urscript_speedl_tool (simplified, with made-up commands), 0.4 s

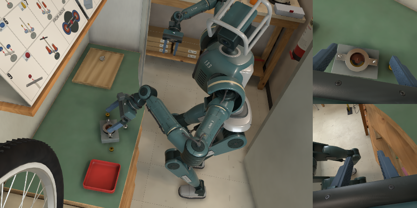R 177 917 1292, -16 57 -80, -98 -1 18, 50. L -93 932 787, -72 68 -15, -17 4 98, 107. Base. Camera 1009, 8 72 69, 99 -11 0

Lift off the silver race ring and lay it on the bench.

right: speedl(in_tool([0.000, 0.000, 0.000, 0.00, 0.00, 0.00]), a=5)
right: rq_move(140)
left: speedl(in_tool([0.001, -0.020, -0.006, 0.00, 0.20, -0.08]), a=5)
left: rq_move(0)
set_base([0.000, 0.000, 0.000])
